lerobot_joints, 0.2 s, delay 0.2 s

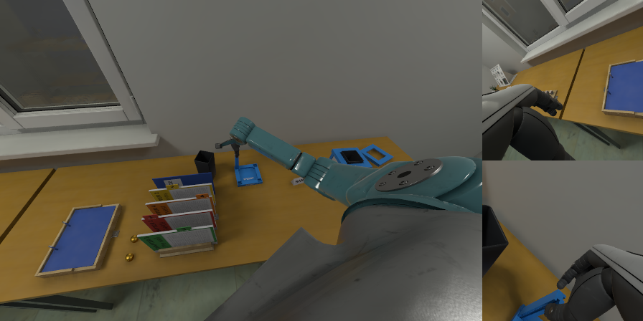R joints 33 35 -24 88 12 -75 48, 564 -381 119, 0 -3 -100, 87 -49 2, 16, tips 15 25 124, 16 68 126, 7 44 70. L joints 20 42 5 129 31 -105 35, 438 374 273, 0 0 -100, -95 -31 0, 96, tips 15 12 123, 21 -106 124, 4 -106 125. Torso joints 339. Base. Head -39 47. Camera 119 -50 655, 53 -43 -73, -63 -78 0
{"right_j1.pos": 32.6, "right_j2.pos": 35.0, "right_j3.pos": -23.6, "right_j4.pos": 87.6, "right_j5.pos": 12.4, "right_j6.pos": -75.1, "right_j7.pos": 48.1, "right_grip.pos": 16, "right_thumb_x.pos": 15.2, "right_thumb_y.pos": 25.4, "right_thumb_z.pos": 124.2, "right_index_x.pos": 15.7, "right_index_y.pos": 67.8, "right_index_z.pos": 125.5, "right_middle_x.pos": 6.7, "right_middle_y.pos": 44.0, "right_middle_z.pos": 69.7, "left_j1.pos": 19.6, "left_j2.pos": 42.1, "left_j3.pos": 4.7, "left_j4.pos": 129.1, "left_j5.pos": 31.2, "left_j6.pos": -104.6, "left_j7.pos": 34.8, "left_grip.pos": 100, "left_thumb_x.pos": 15.2, "left_thumb_y.pos": 12.0, "left_thumb_z.pos": 123.1, "left_index_x.pos": 21.2, "left_index_y.pos": -105.6, "left_index_z.pos": 124.2, "left_middle_x.pos": 4.1, "left_middle_y.pos": -106.2, "left_middle_z.pos": 125.3, "t1.pos": 339.0, "forward.pos": 0.0, "left.pos": 0.0, "turn_left.pos": 0.0, "pan.pos": -39.0, "tilt.pos": 47.0}

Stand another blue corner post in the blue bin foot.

{"right_j1.pos": 35.9, "right_j2.pos": 37.9, "right_j3.pos": -22.4, "right_j4.pos": 92.8, "right_j5.pos": 17.7, "right_j6.pos": -81.5, "right_j7.pos": 46.1, "right_grip.pos": 17, "right_thumb_x.pos": 15.4, "right_thumb_y.pos": 25.5, "right_thumb_z.pos": 124.2, "right_index_x.pos": 15.6, "right_index_y.pos": 67.5, "right_index_z.pos": 125.6, "right_middle_x.pos": 6.2, "right_middle_y.pos": 44.2, "right_middle_z.pos": 72.0, "left_j1.pos": 19.5, "left_j2.pos": 42.1, "left_j3.pos": 4.7, "left_j4.pos": 129.1, "left_j5.pos": 31.1, "left_j6.pos": -104.5, "left_j7.pos": 34.8, "left_grip.pos": 100, "left_thumb_x.pos": 15.2, "left_thumb_y.pos": 11.9, "left_thumb_z.pos": 123.1, "left_index_x.pos": 21.2, "left_index_y.pos": -105.6, "left_index_z.pos": 124.3, "left_middle_x.pos": 4.1, "left_middle_y.pos": -106.2, "left_middle_z.pos": 125.3, "t1.pos": 339.4, "forward.pos": 0.0, "left.pos": 0.0, "turn_left.pos": 0.0, "pan.pos": -38.9, "tilt.pos": 47.0}
